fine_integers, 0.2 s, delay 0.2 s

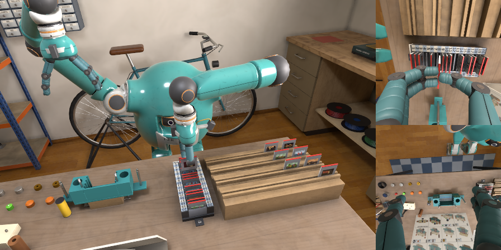R 311 -310 324, 0 0 -100, 0 100 0, 126, tips 0 -75 146, 12 74 147, -12 74 147. L 466 -1 107, -1 0 -100, 100 -1 -1, 0, tips 0 8 129, 12 -7 130, -12 -6 130. Base. Camera 1010 -64 598, -83 11 -55, 17 98 -6
31147,-31027,32412,10,31410,-1,12610,0,-7488,14559,1152,7362,14674,-1151,7362,14674,46641,-138,10713,-22264,-22113,107,0,0,841,12867,1152,-656,12969,-1151,-643,13006,0,0,0

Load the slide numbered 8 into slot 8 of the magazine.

31132,-31017,32431,8,31406,4,12610,0,-7487,14559,1152,7360,14675,-1151,7360,14675,46644,-189,8953,-22286,-22144,156,0,0,-191,12158,1151,223,12477,-1151,197,12489,1,-3,-1
